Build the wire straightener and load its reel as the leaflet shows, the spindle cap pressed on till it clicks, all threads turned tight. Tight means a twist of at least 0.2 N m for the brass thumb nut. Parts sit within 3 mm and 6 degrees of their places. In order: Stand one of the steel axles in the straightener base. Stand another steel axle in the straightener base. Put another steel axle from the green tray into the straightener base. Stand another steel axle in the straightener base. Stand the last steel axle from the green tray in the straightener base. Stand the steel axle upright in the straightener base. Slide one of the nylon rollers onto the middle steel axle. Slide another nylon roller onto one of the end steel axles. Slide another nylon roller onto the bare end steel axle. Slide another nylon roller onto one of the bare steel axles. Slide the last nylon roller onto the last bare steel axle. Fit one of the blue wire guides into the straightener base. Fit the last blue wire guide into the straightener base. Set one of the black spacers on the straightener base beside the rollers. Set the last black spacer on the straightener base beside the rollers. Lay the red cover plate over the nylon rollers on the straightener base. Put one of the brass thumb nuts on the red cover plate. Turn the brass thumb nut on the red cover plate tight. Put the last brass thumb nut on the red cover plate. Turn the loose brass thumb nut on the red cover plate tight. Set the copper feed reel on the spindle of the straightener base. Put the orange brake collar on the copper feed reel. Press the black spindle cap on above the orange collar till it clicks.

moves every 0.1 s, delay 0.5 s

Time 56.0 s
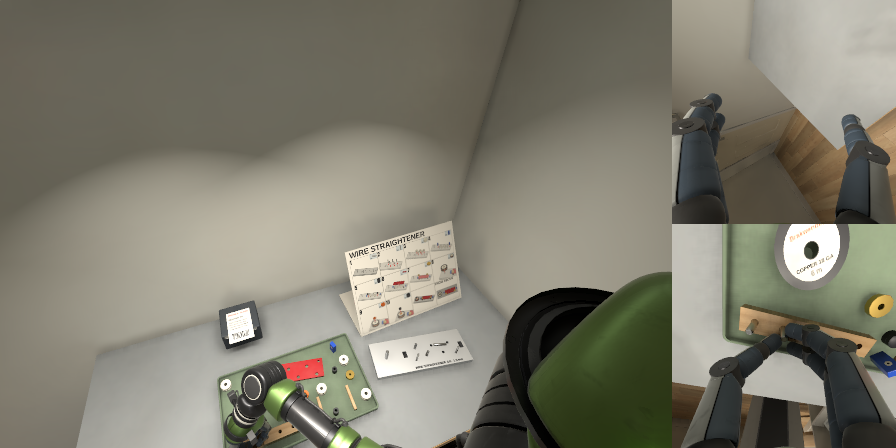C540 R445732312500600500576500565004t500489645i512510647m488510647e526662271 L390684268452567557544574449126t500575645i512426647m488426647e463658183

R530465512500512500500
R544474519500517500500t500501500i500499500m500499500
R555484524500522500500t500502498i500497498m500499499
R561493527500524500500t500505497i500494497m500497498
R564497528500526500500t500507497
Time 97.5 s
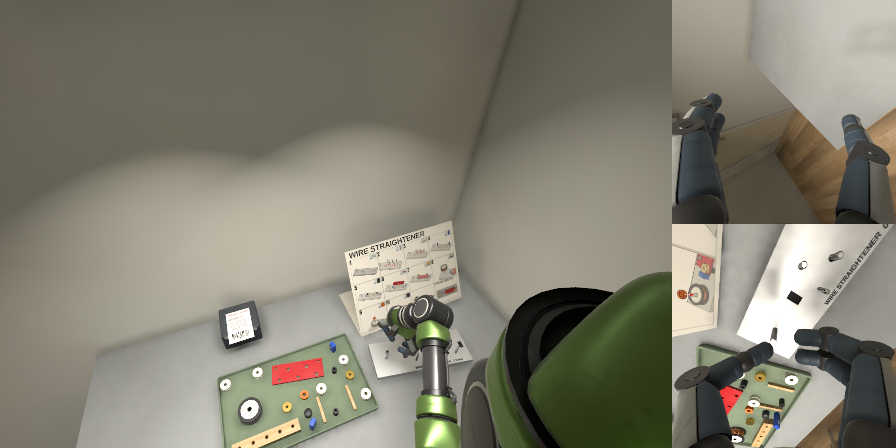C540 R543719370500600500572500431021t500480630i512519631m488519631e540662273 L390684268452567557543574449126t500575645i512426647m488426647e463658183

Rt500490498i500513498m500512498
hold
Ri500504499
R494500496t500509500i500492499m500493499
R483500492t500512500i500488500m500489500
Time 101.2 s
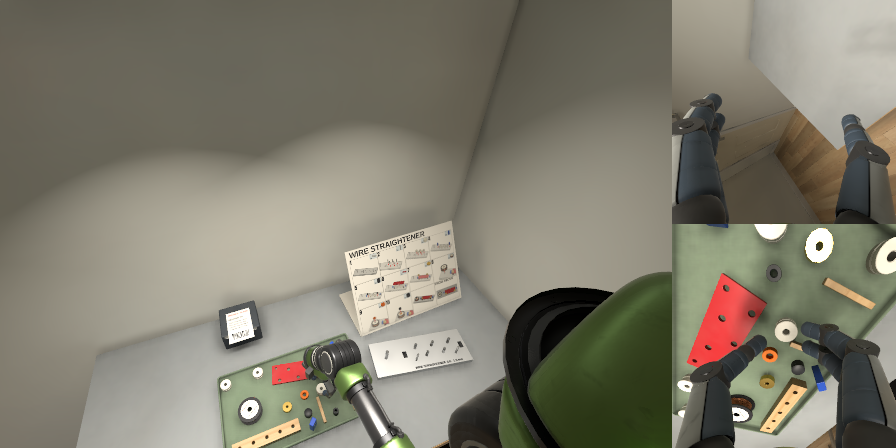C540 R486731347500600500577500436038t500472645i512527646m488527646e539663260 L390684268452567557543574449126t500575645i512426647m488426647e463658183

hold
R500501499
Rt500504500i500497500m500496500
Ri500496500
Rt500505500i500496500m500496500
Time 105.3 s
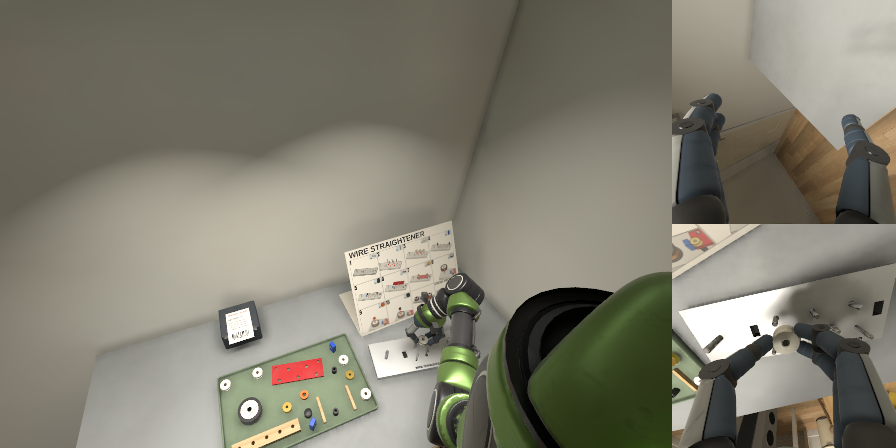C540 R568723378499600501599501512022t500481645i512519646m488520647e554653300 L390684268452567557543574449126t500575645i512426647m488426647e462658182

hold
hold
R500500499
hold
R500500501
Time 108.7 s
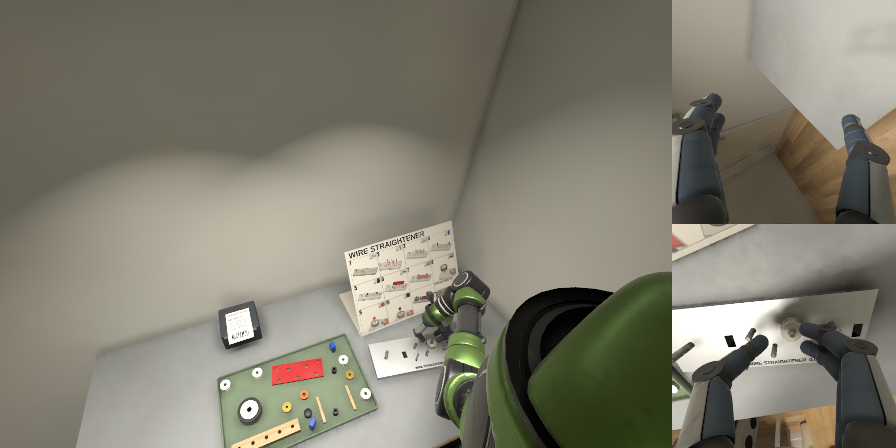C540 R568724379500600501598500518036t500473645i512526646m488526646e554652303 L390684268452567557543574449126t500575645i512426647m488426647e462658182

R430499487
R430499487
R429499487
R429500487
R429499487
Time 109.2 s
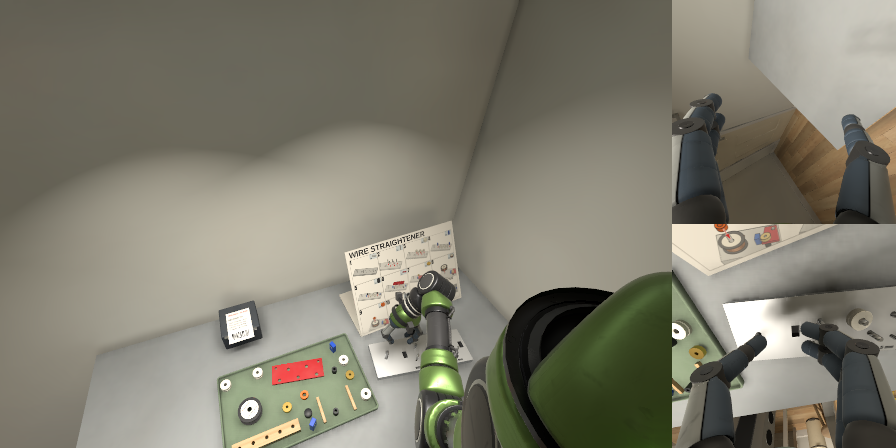C540 R541722375501600500598499518037t500472645i512526646m488527646e543657293 L390684268452567557543574449126t500575645i512426647m488426647e463658182

R430499487
R430499487
R430499488
R430499488
R430499488
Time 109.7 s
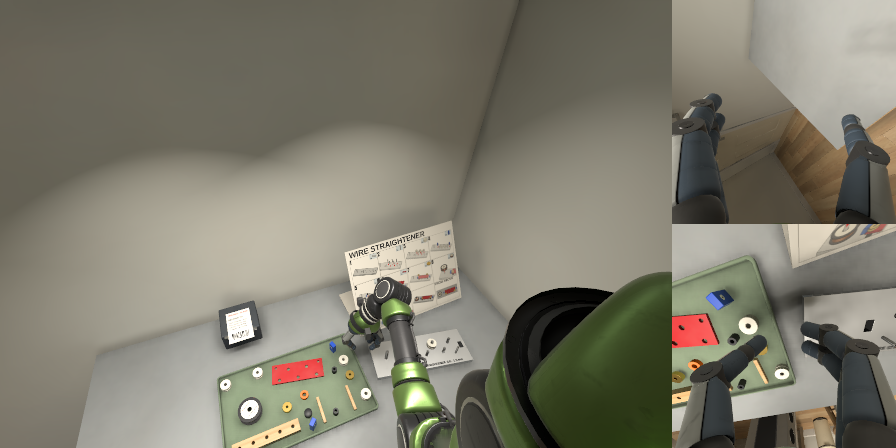C540 R511722370501600500598499518037t500472645i512526646m488527646e536659287 L390684268452567557543574449126t500575645i512426647m488426647e463658182

R430499487
R430499487
R430499487500499501500
R430499487
R431502488
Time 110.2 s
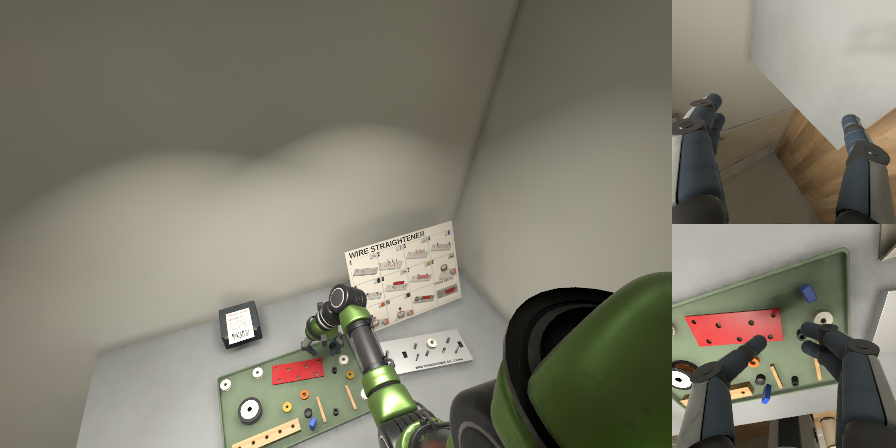C540 R482722366501600500598499518037t500472645i512526646m488527646e528659288 L390684268452567557543574449126t500575645i512426647m488426647e463658182

R434506489
R447514490
R465523493
R482524496
R493516498
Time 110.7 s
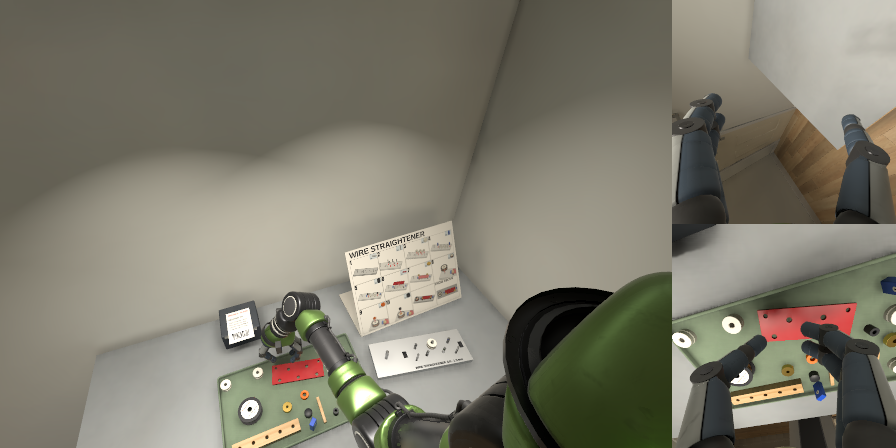C540 R455722361501600500598499519037t500472645i512526646m488527646e520656291 L390684268452567557543574449126t500575645i512426647m488426647e463658182

hold
hold
hold
R502503500
R502507500
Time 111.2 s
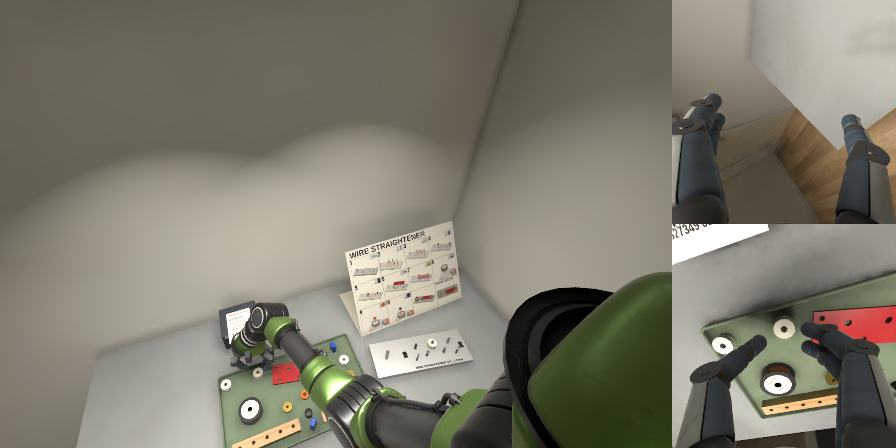C540 R438730358500600500598500519038t500472645i512526646m488527646e508650298 L390684268452567557544574449126t500575645i512426647m488426647e463658182

R502512500
R501515499
R501515499
R501513499
R501508499
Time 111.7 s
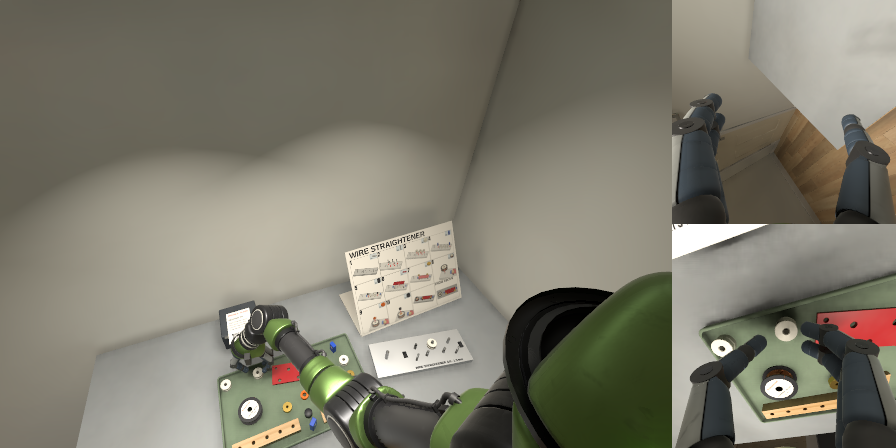C540 R438731358500600500598500519038t500472645i512526646m488527646e508650298 L390684268452567557544574449126t500575645i512426647m488426647e463658182

hold
hold
Rt500504500i500497500m500496500
Ri500496500m500495500
Rt500505500i500496500
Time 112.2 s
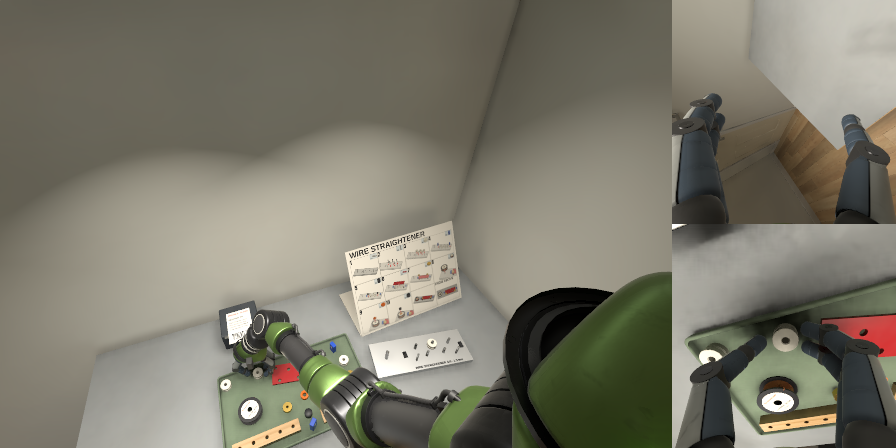C540 R438737358500600500598500519038t500472645i512526646m488527646e507649299 L390684268452567557544574449126t500575645i512426647m488426647e463658182

Rt500505500i500496500m500495500
Rt500504500i500496500m500495500
Rt500504500i500496500m500495500
Rt500499500i500496500m500501500
Rt500499500i500496500m500501500
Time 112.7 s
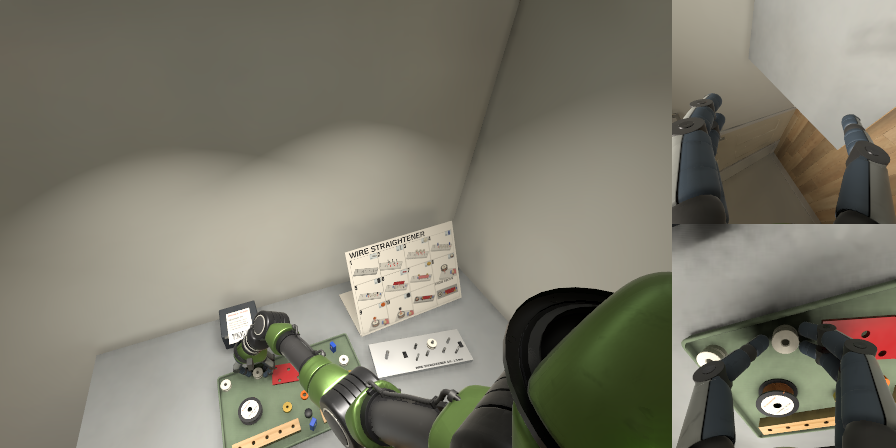C540 R438737358500600500598500519030t500476645i512523646m488523646e506649300 L390684268452567557544574449126t500575645i512426647m488426647e463658182

Rt500503499i500499500m500497499
Rt500508498i500498499m500494499
Rt500507498i500499499m500495499
Ri500498499m500495499
Ri500497499m500494498
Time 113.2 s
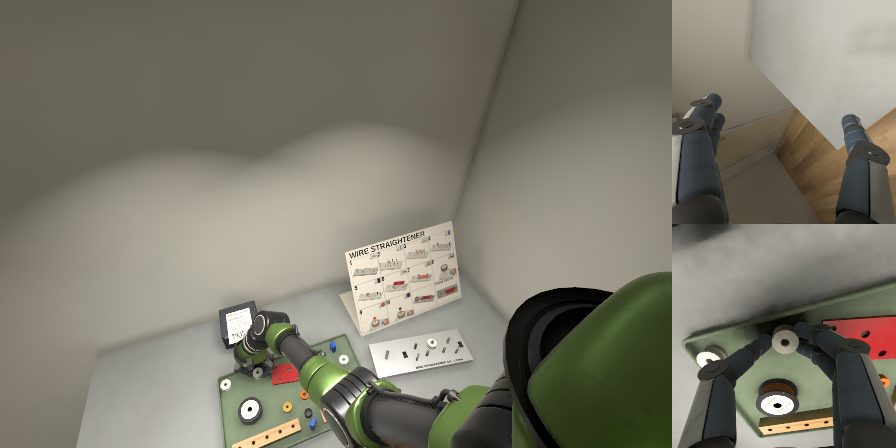C540 R438737358500600500598500519025t500478646i512519647m488521647e506649300 L390684268452567557544574449126t500575645i512426647m488426647e463658182

Ri500496499
Rt500505499
hold
Rt500506498
R501493499m500494498
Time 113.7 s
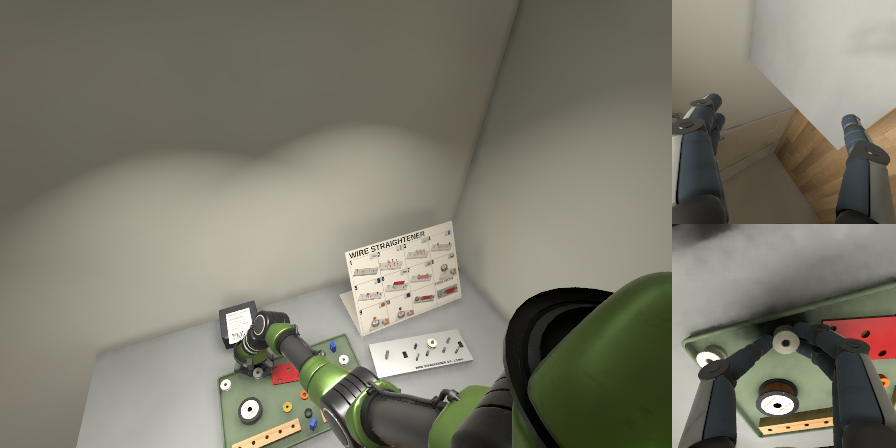C540 R438737358500600500598500519022t500480645i512519646m488520647e507649300 L390684268452567557544574449126t500575645i512426647m488426647e463658182

R501482500
R507469500m500493498
R515460501t500506498i500496499
R529461503t500507498
R543469506i500495499m500492498
R556480508
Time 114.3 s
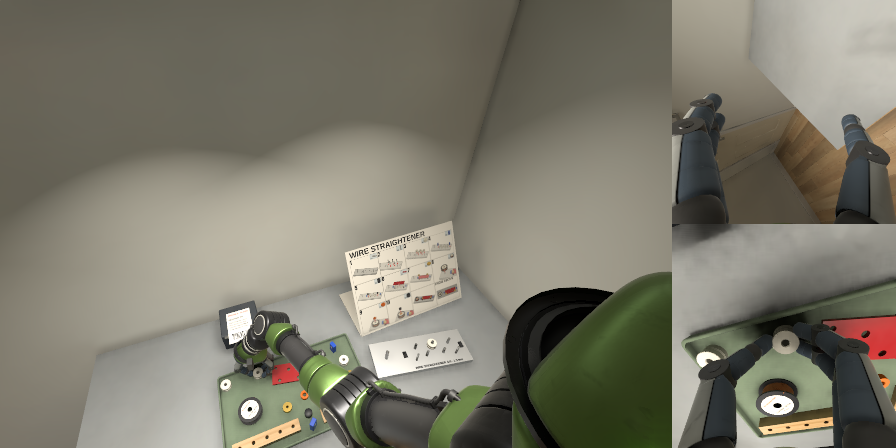C540 R438736358500600500598500519021t500480645i512518646m488520647e507649299 L390684268452567557544574449126t500575645i512426647m488426647e463658182

R564490510i500495498
R568496510
R570499511
R570499510
R570500510
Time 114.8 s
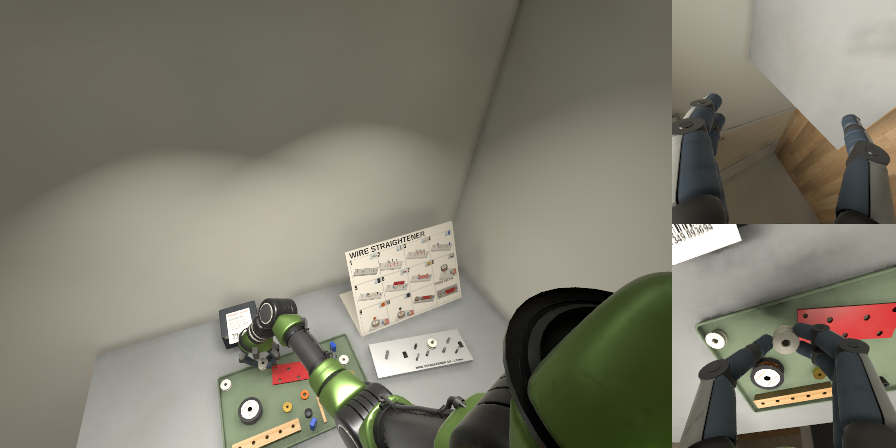C540 R445723360500600500598500519021t500481645i512518646m488519647e514654294 L390684268452567557544574449126t500575645i512426647m488426647e463658182

R569500510500501499500
R569500510
R569499510
R570499510
R570499510
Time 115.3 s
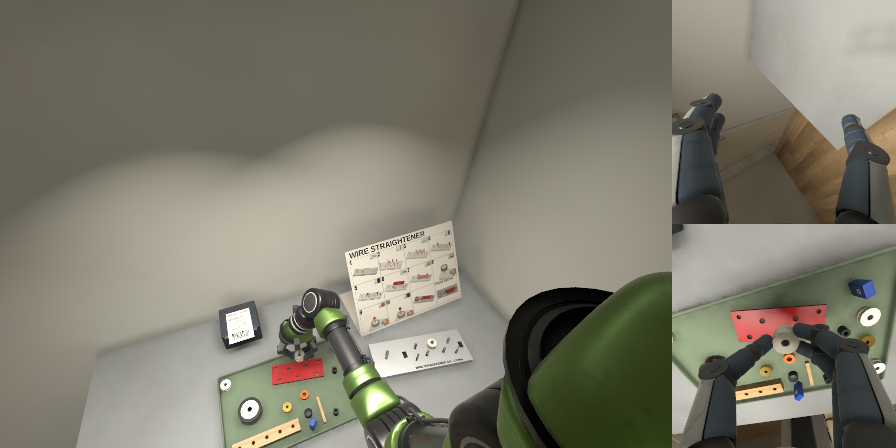C540 R476721364499600500598501519021t500480645i512518646m488519647e528659288 L390684268452567557543574449126t500575645i512426647m488426647e463658182

R570499510
R569500510
R569499511
R569500511
R569499510
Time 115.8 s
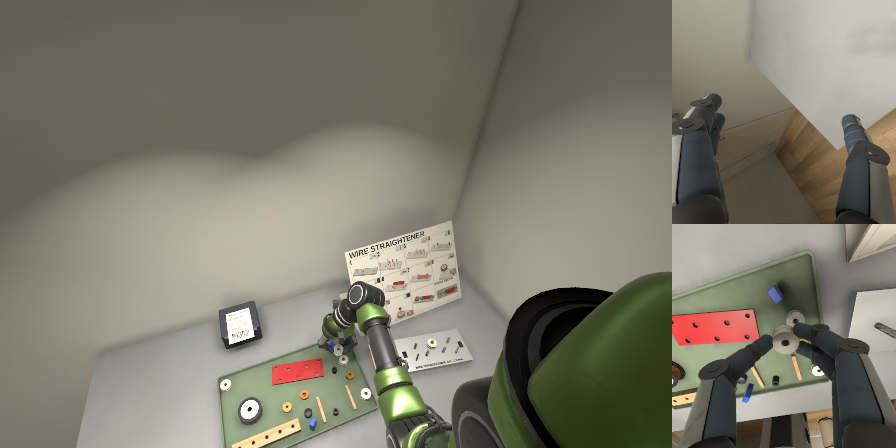C540 R504721369499600500598501518021t500480645i512518646m488519647e535660286 L390684268452567557543574449126t500575645i512426647m488426647e463658182

R568500510
R566502509
R559507508
R546513506
R530514503
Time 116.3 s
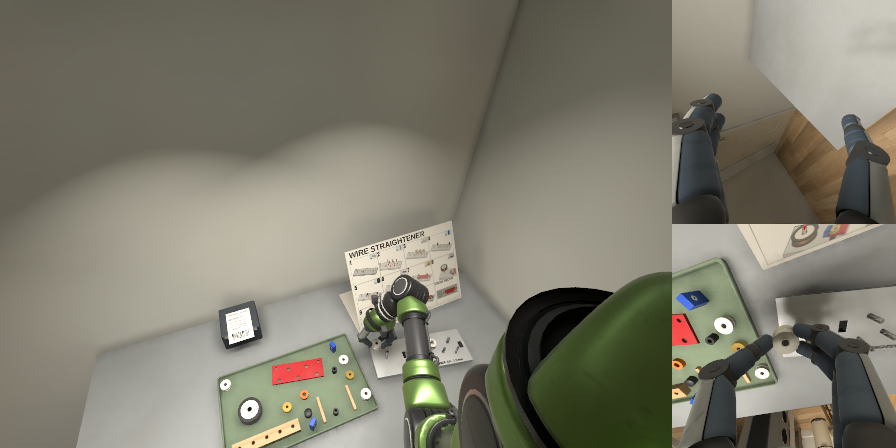C540 R533721373499600500598501518021t500480645i512518646m488519647e542658292 L390684268452567557543574449126t500575645i512426647m488426647e463658182

R516510501
hold
hold
hold
hold
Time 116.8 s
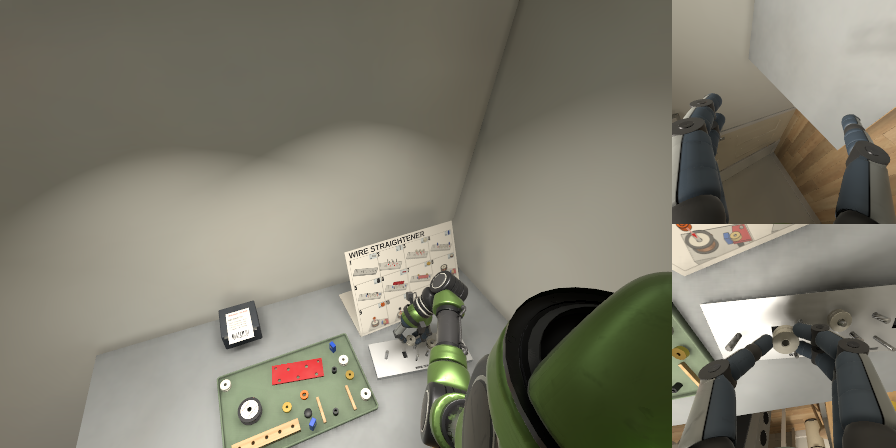C540 R558724377499600500598501518021t500480645i512518646m488519647e550654299 L390684268452567557543574449126t500575645i512426647m488426647e462658182

hold
R499499499
hold
hold
R498500500
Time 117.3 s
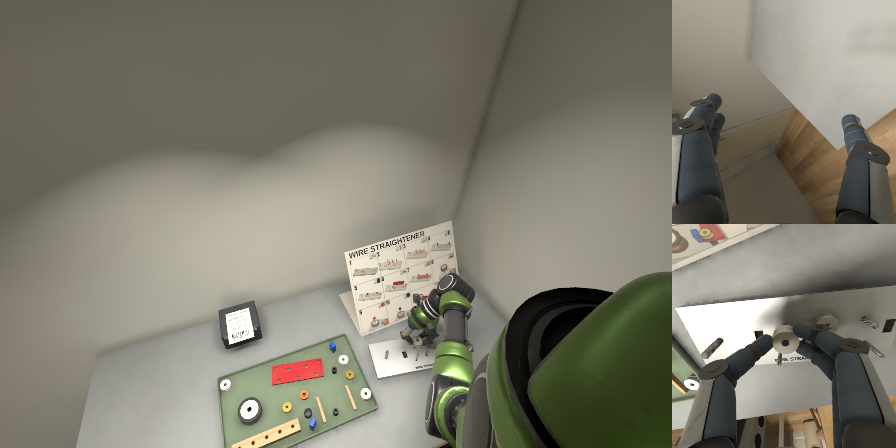C540 R560726377500600500598500518021t500480645i512518646m488519647e551654300 L390684268452567557543574449126t500575645i512426647m488426647e462658182

R498501500
R498503499
R499505498
R500510498
R500515498
R500517499
R500516499
R500510499
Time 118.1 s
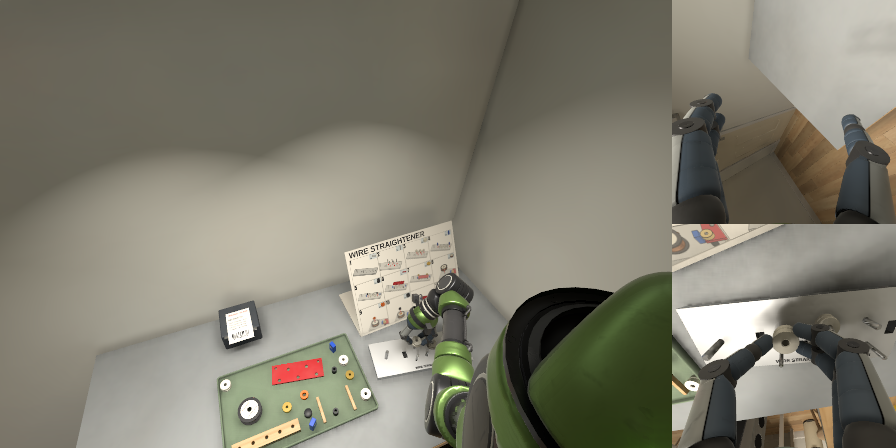C540 R560727378500600500598500518021t500480645i512518646m488519647e551654300 L390684268452567557543574449126t500575645i512426647m488426647e462658182

hold
Ri500496499m500491497
hold
hold
Rt500504499i500498500m500496499
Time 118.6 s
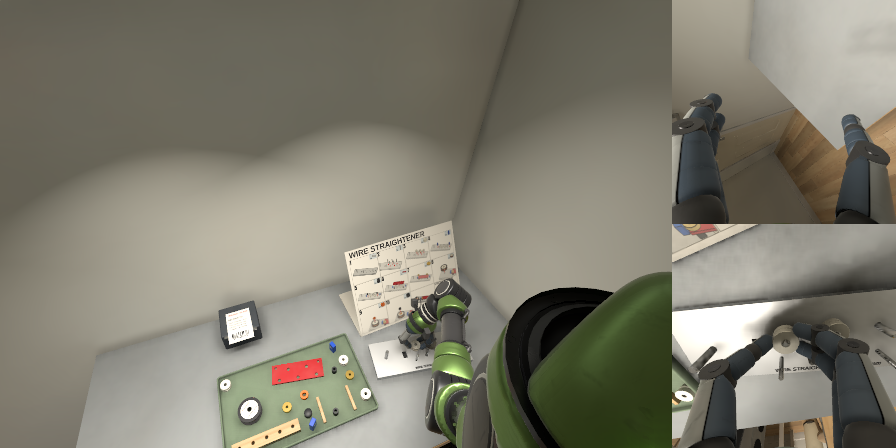C540 R560733377500600500598500518021t500480645i512518646m488519647e551653302 L390684268452567557543574449126t500575645i512426647m488426647e462658182

Rt500501500i500499500m500500501
Rt500498500i500501500m500502500
Rt500497500i500503500m500503500
Rt500497500
hold
hold
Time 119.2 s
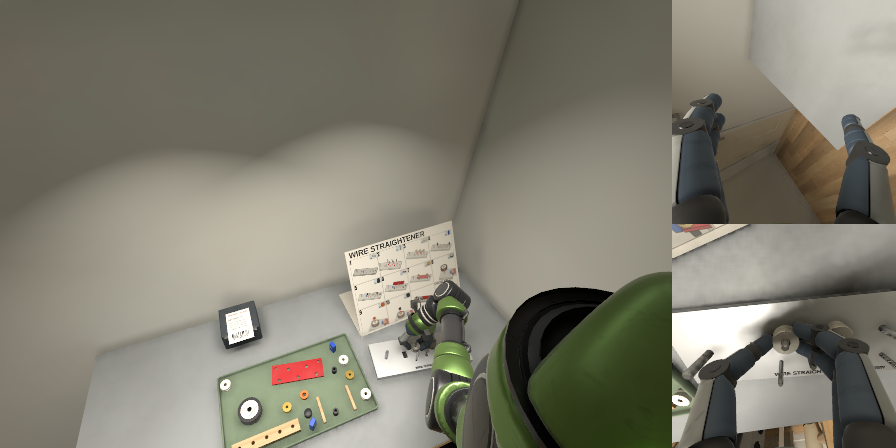C540 R560734377500600500598500518022t500480645i512518646m488519647e551653302 L390684268452567557543574449126t500575645i512426647m488426647e462658182

Ri500501500m500501500
R500493499i500502500
R499482499t500499500
R494472498500501500500t500496500i500505500m500504499
R484465497500504500500t500496500
R470469494500508500500m500503500
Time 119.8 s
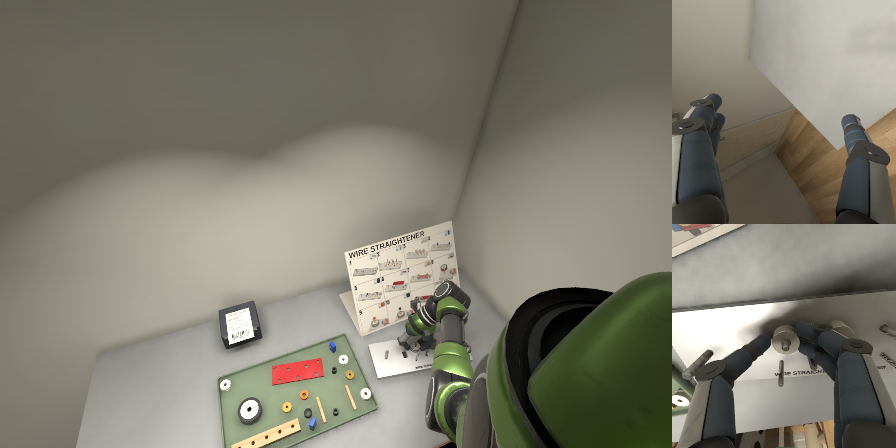C540 R560734377500600500598500518028t500477645i512521646m488523647e551653302 L390684268452567557543574449126t500575645i512426647m488426647e462658182

R454479491500512500500
R443490489500514500500
R438496489500516500500
R437498488500516501500
R436499488500517501500
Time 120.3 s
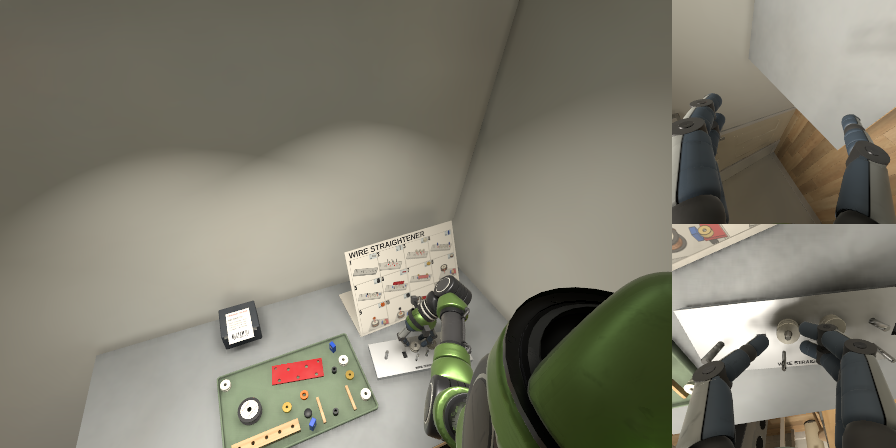C540 R557725377500600500599500515036t500473645i512526646m488526646e548655297 L390684268452567557543574449126t500575645i512426647m488426647e462658182

R436499488500517501500
R436499488501517501500
R439503489501516501500
R443510489501514501500
R454517491500511501500
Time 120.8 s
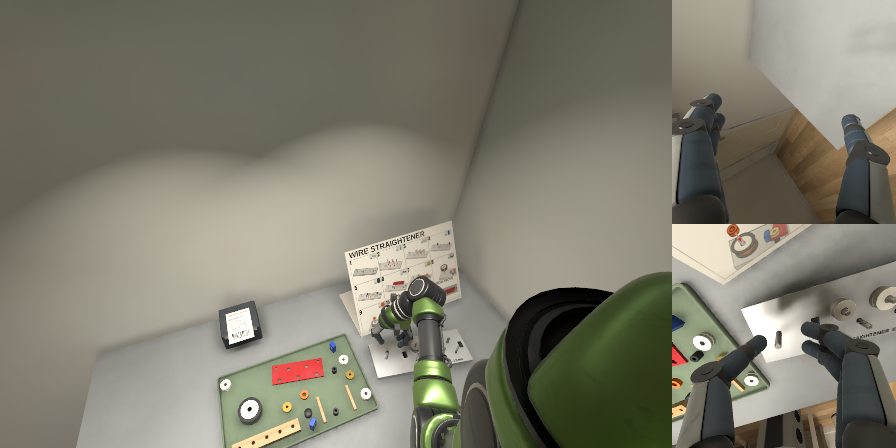C540 R534722373501600500600499494037t500472645i512527646m488527647e540660286 L390684268452567557543574449126t500575645i512426647m488426647e463658182

R470524493500508501500
R485523496
R495515498
hold
hold
